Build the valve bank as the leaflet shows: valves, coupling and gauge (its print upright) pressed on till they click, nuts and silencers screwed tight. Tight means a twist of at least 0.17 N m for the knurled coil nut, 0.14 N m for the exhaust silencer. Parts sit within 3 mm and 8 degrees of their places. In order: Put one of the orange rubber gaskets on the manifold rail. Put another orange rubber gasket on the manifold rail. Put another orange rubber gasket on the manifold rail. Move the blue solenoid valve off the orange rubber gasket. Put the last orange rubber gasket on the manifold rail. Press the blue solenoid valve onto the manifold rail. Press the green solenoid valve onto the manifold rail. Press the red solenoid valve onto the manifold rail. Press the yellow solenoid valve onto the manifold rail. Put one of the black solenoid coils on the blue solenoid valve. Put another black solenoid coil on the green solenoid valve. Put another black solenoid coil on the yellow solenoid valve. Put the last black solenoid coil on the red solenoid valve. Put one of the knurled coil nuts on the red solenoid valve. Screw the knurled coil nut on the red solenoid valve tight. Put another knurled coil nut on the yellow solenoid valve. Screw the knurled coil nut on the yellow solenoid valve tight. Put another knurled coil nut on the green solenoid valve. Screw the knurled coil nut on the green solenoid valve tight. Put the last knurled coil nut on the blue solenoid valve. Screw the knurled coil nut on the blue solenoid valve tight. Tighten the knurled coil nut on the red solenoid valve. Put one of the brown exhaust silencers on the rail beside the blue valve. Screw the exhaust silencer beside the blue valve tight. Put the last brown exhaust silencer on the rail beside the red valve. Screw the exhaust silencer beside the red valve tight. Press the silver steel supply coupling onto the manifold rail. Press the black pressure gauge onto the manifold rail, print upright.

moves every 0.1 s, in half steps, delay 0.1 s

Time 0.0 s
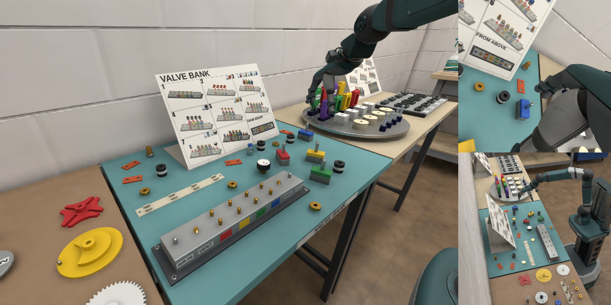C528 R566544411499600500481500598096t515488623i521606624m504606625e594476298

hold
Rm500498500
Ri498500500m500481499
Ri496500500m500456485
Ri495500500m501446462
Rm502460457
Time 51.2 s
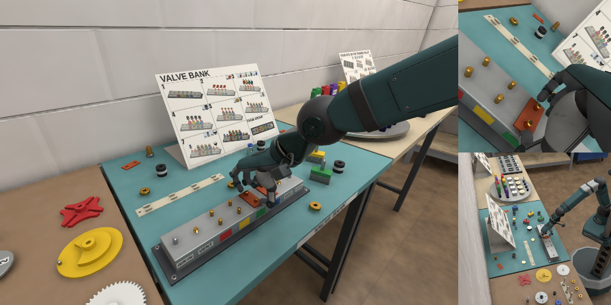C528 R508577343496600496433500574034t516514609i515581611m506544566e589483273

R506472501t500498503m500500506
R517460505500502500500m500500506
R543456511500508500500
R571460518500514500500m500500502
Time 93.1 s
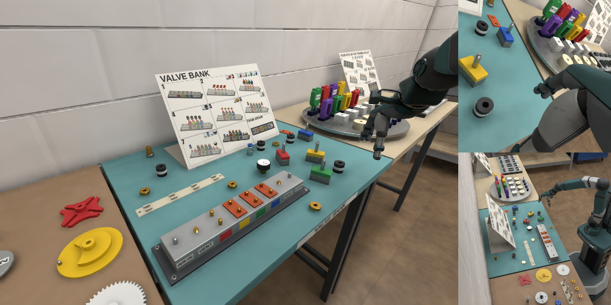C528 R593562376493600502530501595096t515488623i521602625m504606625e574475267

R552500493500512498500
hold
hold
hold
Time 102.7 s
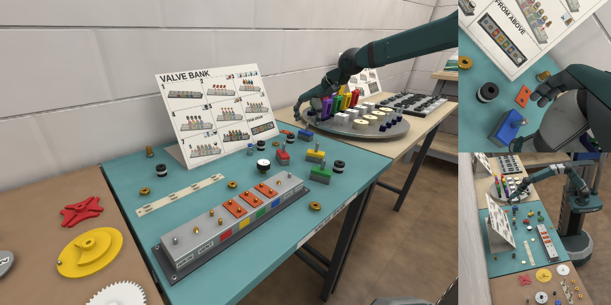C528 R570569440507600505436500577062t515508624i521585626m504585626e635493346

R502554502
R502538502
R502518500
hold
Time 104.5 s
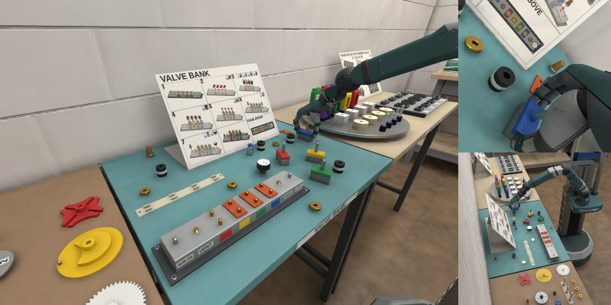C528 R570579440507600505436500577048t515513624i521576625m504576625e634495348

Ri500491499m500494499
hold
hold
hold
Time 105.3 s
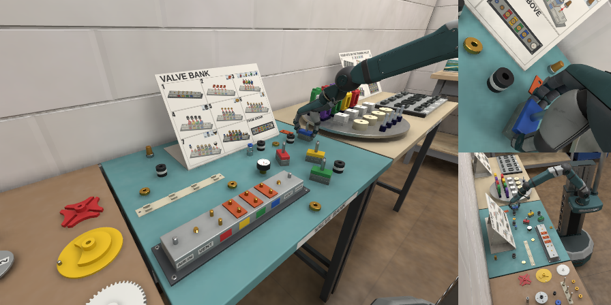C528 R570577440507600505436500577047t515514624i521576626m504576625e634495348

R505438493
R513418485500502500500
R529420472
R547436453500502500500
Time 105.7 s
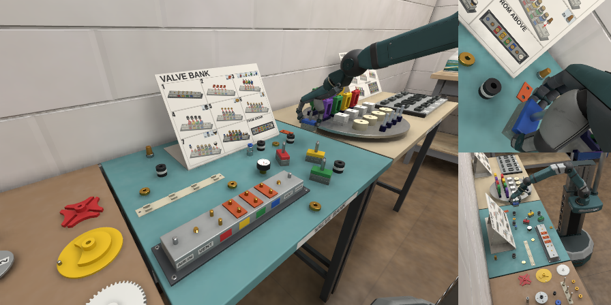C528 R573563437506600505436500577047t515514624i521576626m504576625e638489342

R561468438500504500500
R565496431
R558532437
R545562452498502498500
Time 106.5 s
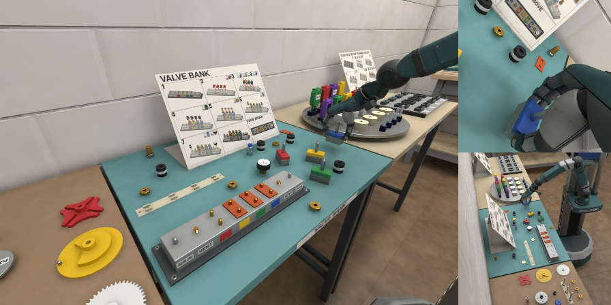C528 R589574420507600505438500579047t515514624i521576626m504576625e648481329

hold
hold
hold
R500508500
R500514500
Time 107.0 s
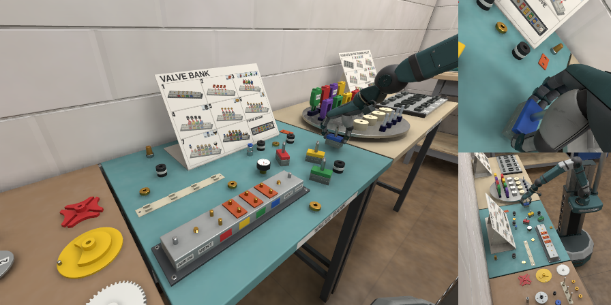C528 R589576420507600505438501579047t515514624i521576626m504576625e647482331

R500516500
R500512500
R500508500
R500506500
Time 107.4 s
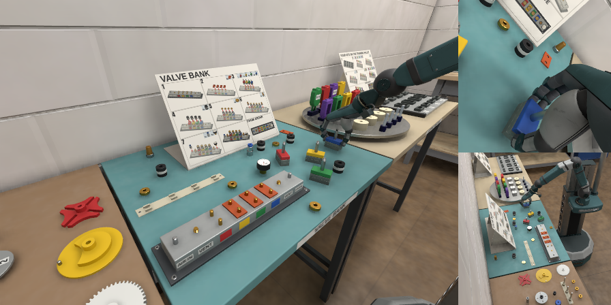C528 R589579420507600505438501579047t515514624i521576626m504576625e646482332

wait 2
Rt501511499i499494499m500495499
Rt500504500i500498500m500498500
Rt500499500i500501500m500501500
Rt500497500i500503500m500503500
Rt500495500i500505500m500505500
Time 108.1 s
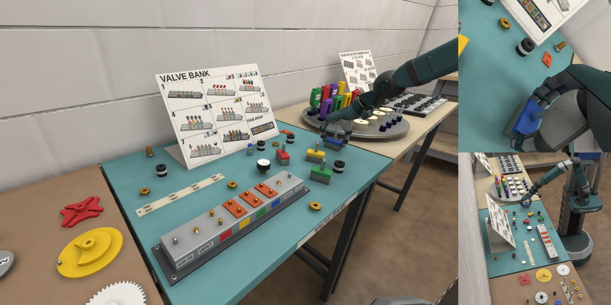C528 R589579420507600505438500579050t515512624i521577626m504577625e646482332

Rt500493500i500509500m500509500
Rt500497500i500507500m500506500
Ri500503500
Rt500502500
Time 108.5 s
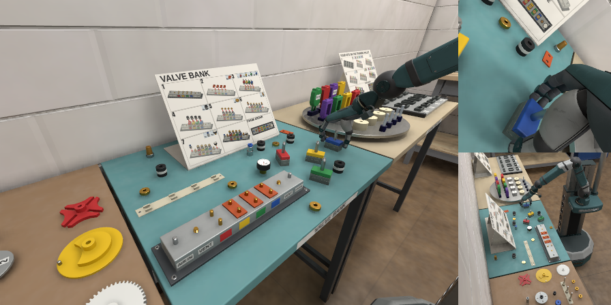C528 R589579420507600505438501579063t515507624i521585626m504585625e646482332

hold
R500496500
R500482500
R500464500
R500448500
R500438500
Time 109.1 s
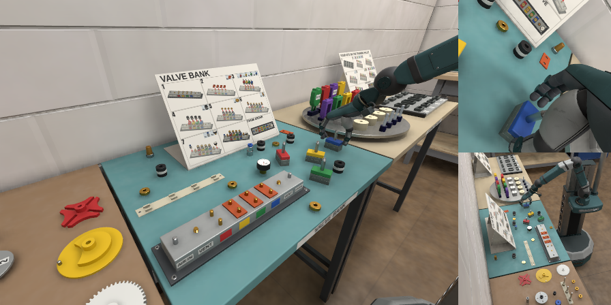C528 R589576420507600505438501579062t515509624i521585626m504585625e647482331

R500440500
R500450500
R500470500
hold
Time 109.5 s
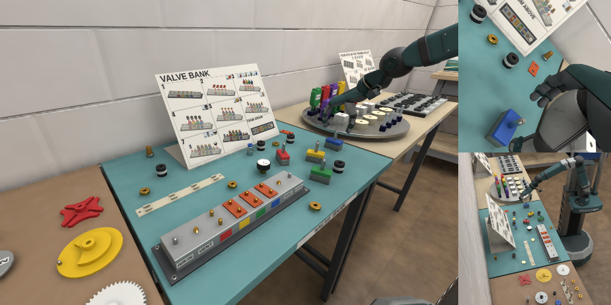C528 R589563420507600505438500579062t515509624i521585626m504585625e649480326

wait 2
Rt500499500i500501500
Rt500495501i499506501m500488496
Rt499488501i496513500m501470481
Rt500483499i495515499m501464463
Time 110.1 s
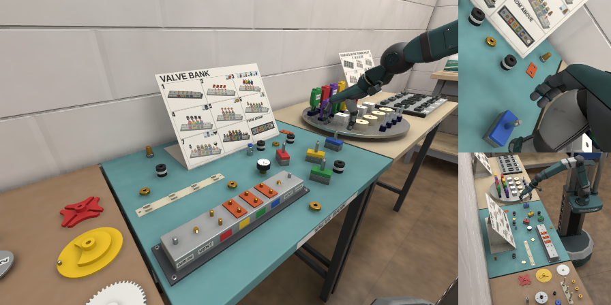C528 R589563420507600505438501579063t515507625i521588626m504582624e649480326

Rt500485497i495513497m502474461
Rt500491498m501489474
Rt500496499
Ri500503499m500499493
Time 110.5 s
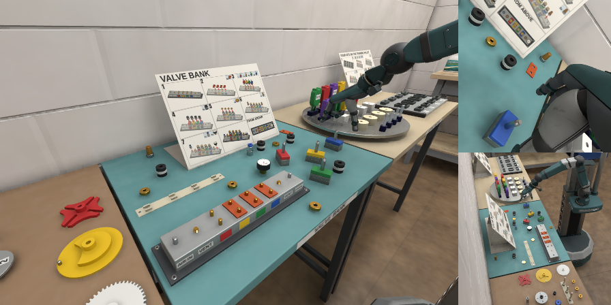C528 R589563420507600505438501579070t515488623i515603625m506544580e649480326

Rm500500495
R492496510t500512502i500488501
R477492527t500512501i500488501
R459494549t500513500i500488498
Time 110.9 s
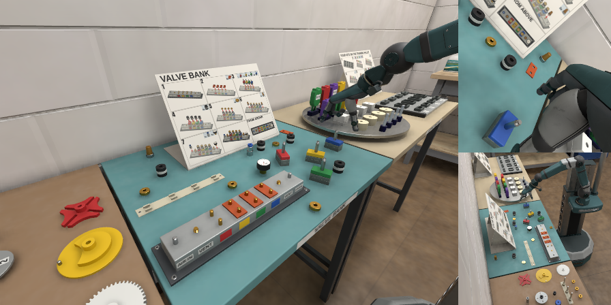C528 R588562421507600505438500579061t515494625i515596626m506544575e648481328

R446500564t500509496i500490489
R439504572500500502500t500509492i500494493
R436508575500500502500t500505493i500497492
R434512577t500502495i500499497
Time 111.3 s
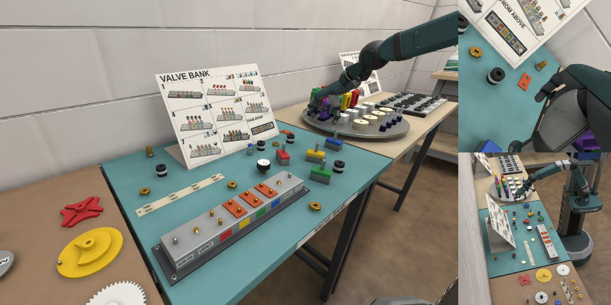C528 R578562433506600504438501579042t515507621i515584618m506544574e642486338

R434516575t500502499i500499500
R435524573500500502500t498501498i500500499
R441536568t500501497i500500499
R449552558
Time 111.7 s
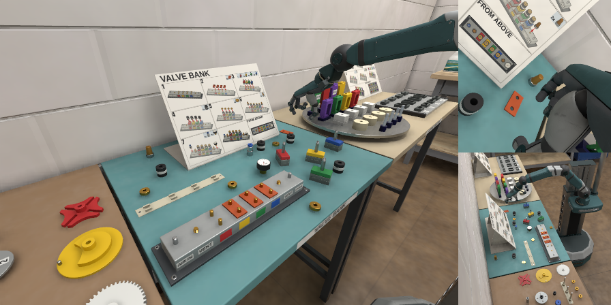C528 R565565448506600503438501578038t515510616i515583616m506544574e631500353

R460566543
R477562525502500502500
R490548510
R498530502
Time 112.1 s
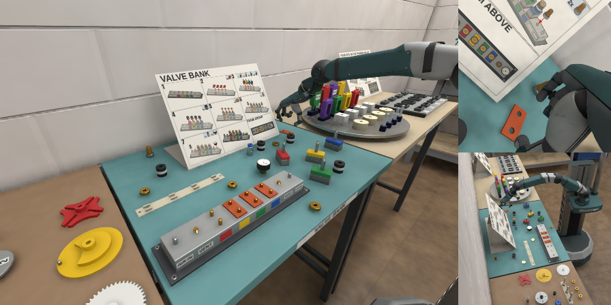C528 R557578457505600503438501578038t515511613i515583614m506544574e624515363

R500518498
R500508500
hold
R500502500
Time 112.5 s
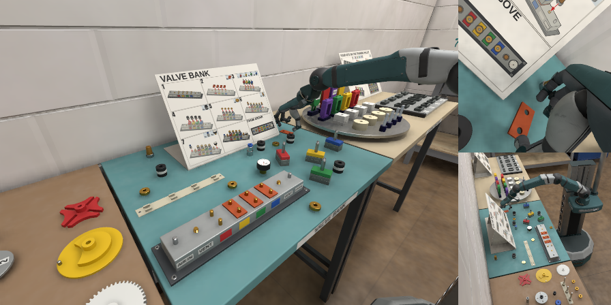C528 R556581457505600503438500578038t515511613i515583614m506544574e624515363

hold
hold
R502510500
R502522500
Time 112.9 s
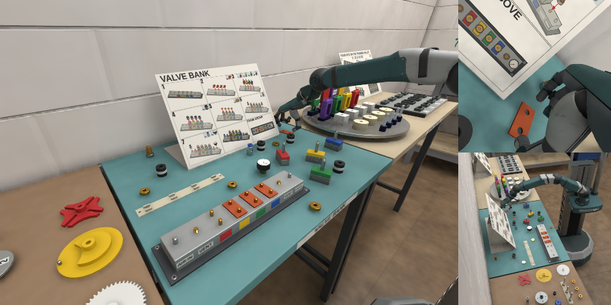C528 R556582457505600503438500578038t515511613i515583614m506544574e624515363

R502526500
R500518500
R500508500
hold
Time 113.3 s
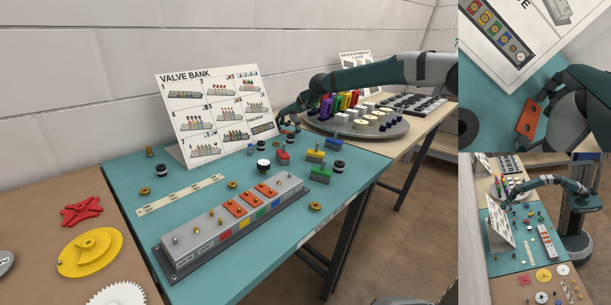C528 R557586457505600504438500578038t515511613i515583614m506544574e623516363

hold
R502512500t501505494i501495494
R502518500
Rt501505495i501495495
R500508500t500505498i500496499
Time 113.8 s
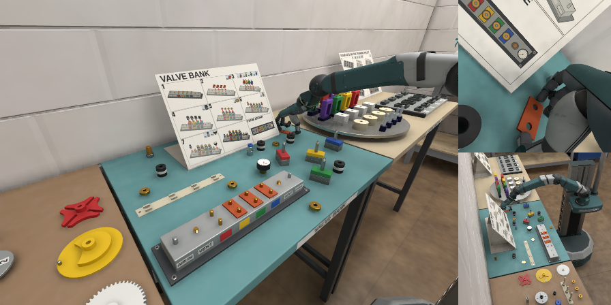C528 R557587457505600504438500578032t516514609i516578609m506544574e623516363

Rt500501500i500499500
Rt500503500i500498500m500500497
hold
Rm500500497
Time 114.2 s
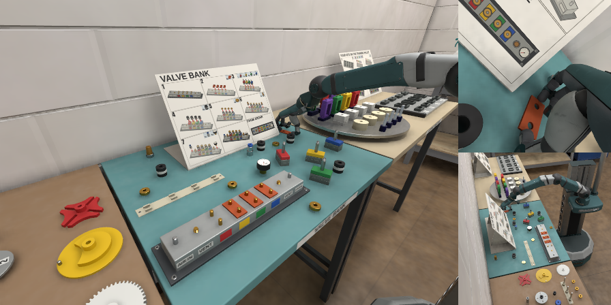C528 R557588457505600504438500578030t516516607i516578608m506544572e623516363

Rm500500497
hold
R500506500498502500500m500500497
R500504502495510505500
R500502502492516510500m500500497
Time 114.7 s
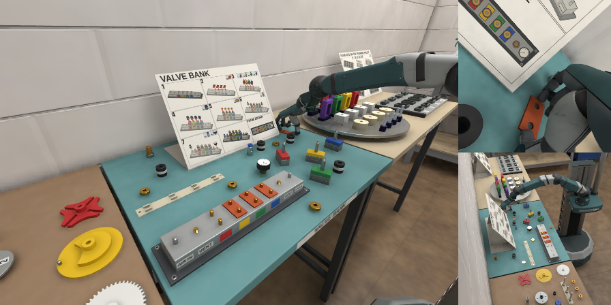C528 R557588457503600502440500580030t515516607i516578608m506544568e623516363

R502502502492522512500
R502504502492522512500
R502506500494514509500
hold
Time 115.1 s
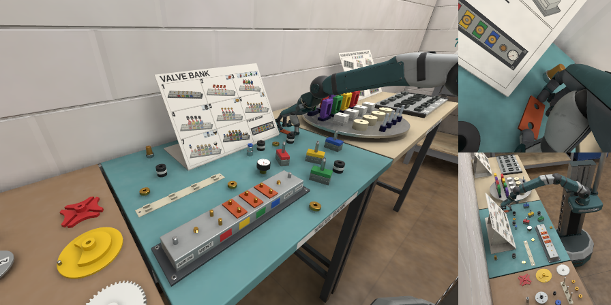C528 R557588457495600497451500587030t515516607i516578608m506544566e624516363

R500504500
R500500500
R500492500500500500500
R502482500
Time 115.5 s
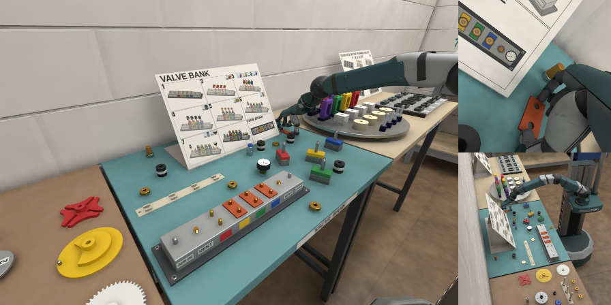C528 R557587457495600497451500587029t515517607i516578608m506544566e624515363

R502462500t501503499i501496499
R503446495
R512428481
R525420464i500496499
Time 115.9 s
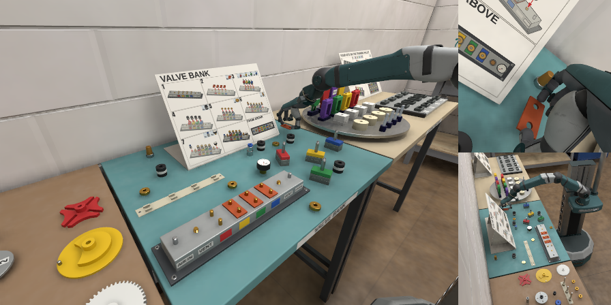C528 R558577456495600497451500587029t516517607i516578608m506544566e626511361

R540428445
R549444431
R555460421
R558472416
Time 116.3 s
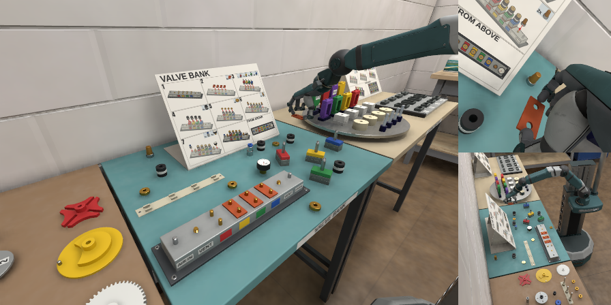C528 R565566445495600498451499587029t517517607i516578608m506544566e632498352

R560482416
R560486416498502498500
R560486416
R557488419
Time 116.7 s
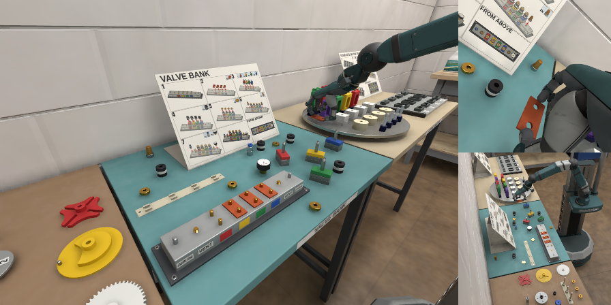C528 R578562428495600498452499588029t517517607i516578608m506544566e642485336

R548490429
R538494445
R522496469
hold
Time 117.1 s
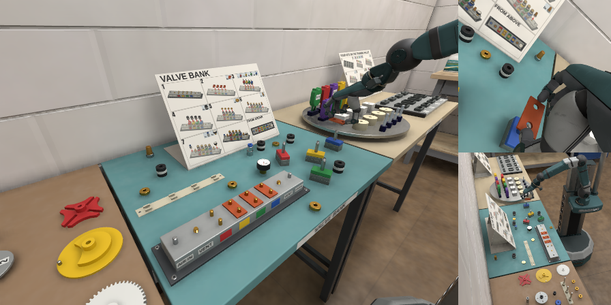C528 R587560414495600498452499588029t517517607i516578608m506544566e652478322

R502500500
hold
R500500500
B504500500
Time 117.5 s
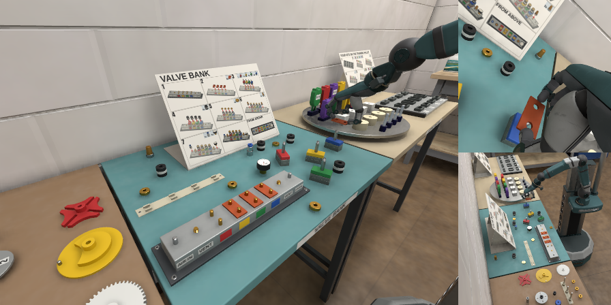C528 R587560414495600497452500588029t517517607i516578608m506544566e652478322

B512500500
Rt499503499 B522500500
B531500500
B539500500
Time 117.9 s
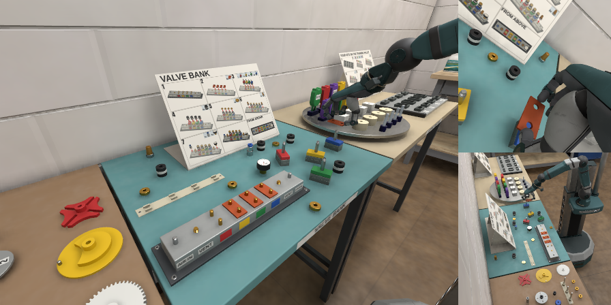C528 R581560410495600497452500588029t516517607i516578608m506544566e645478317

B546500501
B553500501
B560500501
B565500501
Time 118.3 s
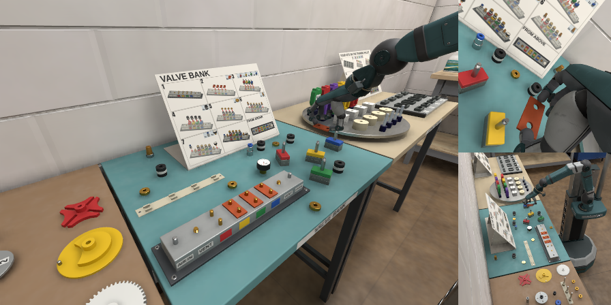C528 R563560398495600497452500588029t516517607i516578608m506544566e628478306

B570500501
B573500501
B574500501
B574500501
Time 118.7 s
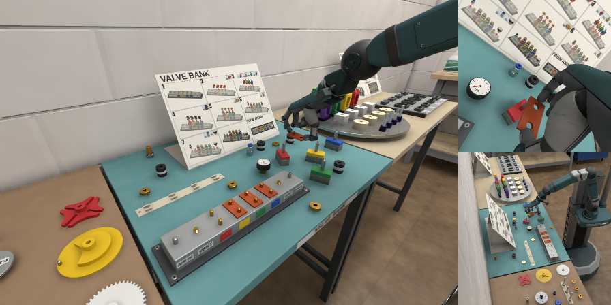C528 R537560382495600497452500588029t516517607i516578608m506544566e603478290

B574500501
B573500501
B570500501
B566500501
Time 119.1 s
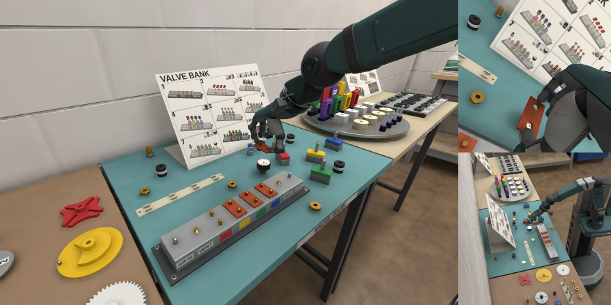C528 R515560368495600497451500587029t516517607i516578608m506544566e584478278

B560500501
B554500501
B548500501
B540500501
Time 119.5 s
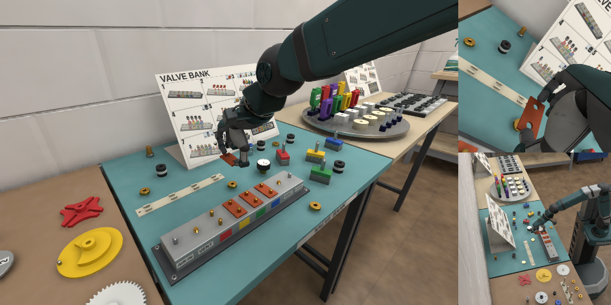C528 R492560354496600497451500587029t516517607i516578608m506544566e558478262

B532500501
B523500500
B514500500
hold
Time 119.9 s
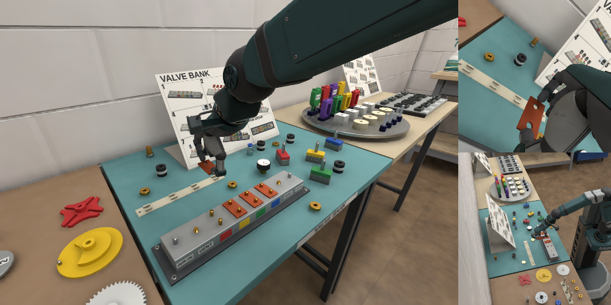C528 R483560348496600497451500587029t516517607i516578608m506544566e549478256

hold
hold
hold
R504500479500498500500
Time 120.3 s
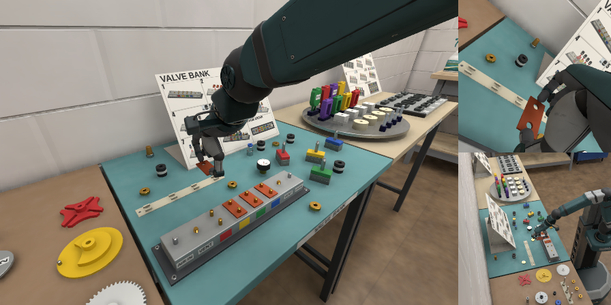C528 R483560348495600497451500587029t516517607i516578608m506544566e549478256

R510502459500496500500
R516514438500494500500
R518528429500494500500
R516538431500494500500
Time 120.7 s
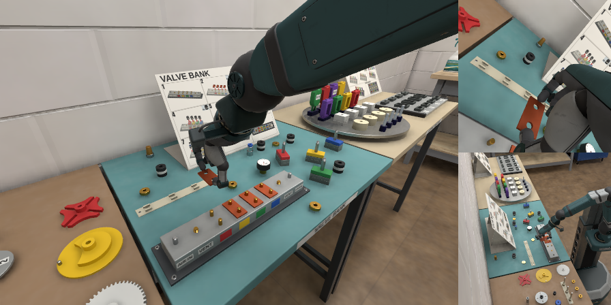C528 R486562339496600497449500586029t516517607i516578608m506544566e552477251

R513538444
R507534464498498500500
R503526483
R501516494
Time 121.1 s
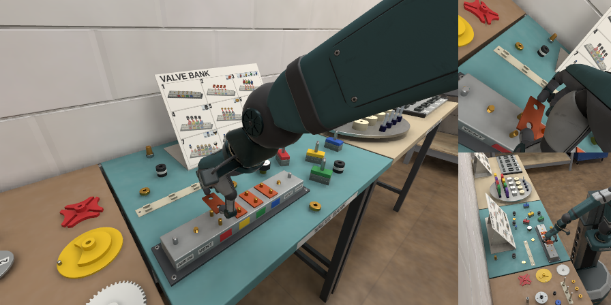C528 R488569329495600497447500585029t516517607i516578608m506544566e556476245

R500510498
hold
R500502500
hold
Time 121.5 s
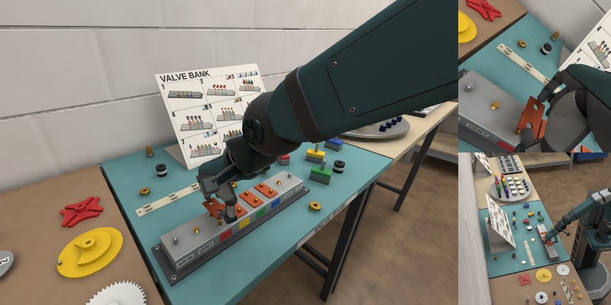C528 R488571329495600497447500585029t516517607i516578608m506544566e556476246

hold
R500510498502496498500
R500520498
R500522498
R500518500
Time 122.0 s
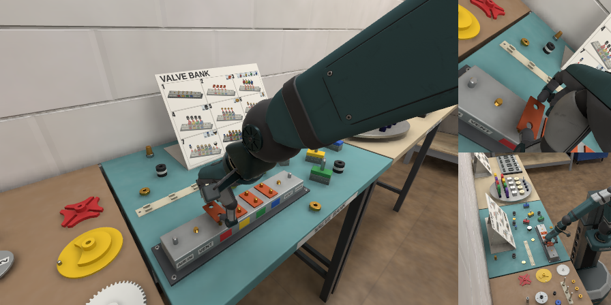C528 R488574328496600497445500584029t516517607i516578608m506544566e555476247

R500516500
R500516500
R500514500
R500512500
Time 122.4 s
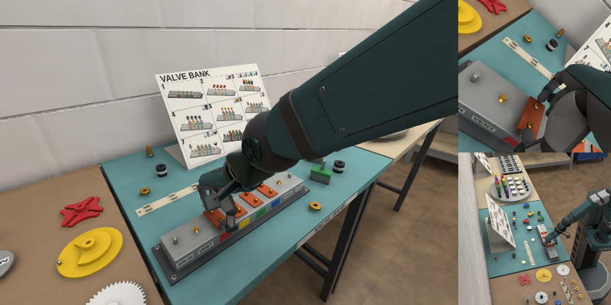C528 R488577328496600497445500584029t516517607i516578608m506544566e554476248

hold
hold
hold
Rt499501500i500498500
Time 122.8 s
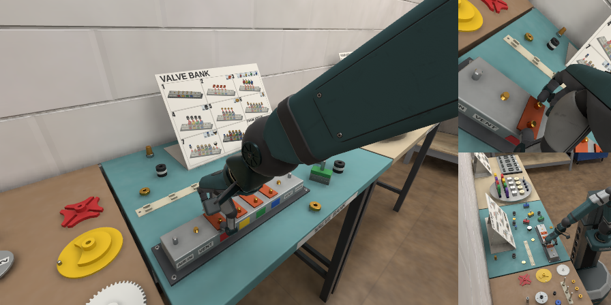C528 R488578328496600497445500584029t516517607i516578608m506544566e553476249

Rt500500499i500499500
R500498500t500498500i500502503
Rt499495503i500503506
Rt499495504i499504506
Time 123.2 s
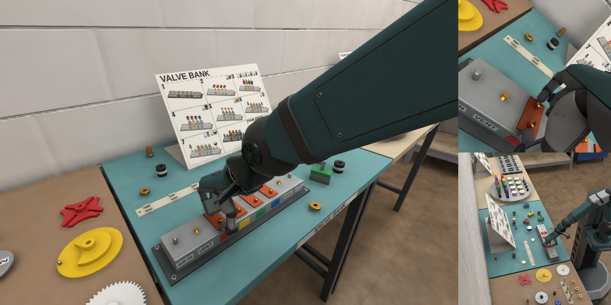C528 R488578328496600497445500584031t516516607i516579610m506544566e553476249

Rt499497504i499503503m500500501
Rt500498503
Ri499504501
R500504500t500499501
R500500500i500505502
R500496500
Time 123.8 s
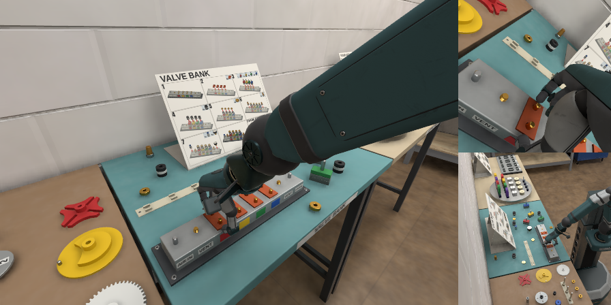C528 R488577328496600498445500584037t515511613i515580613m506544567e554476248

R500492500
R500482500i500499499m500500504
R500472500t500501500m500500505
R500466500i500498499m500500505
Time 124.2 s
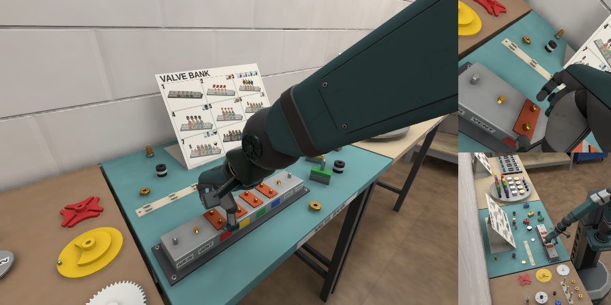C528 R488574328496600497445500584038t515511613i515583614m506544570e555476247

R500464500i500499499m500500503
R500470500m500500502
R500484500
Rm500500501
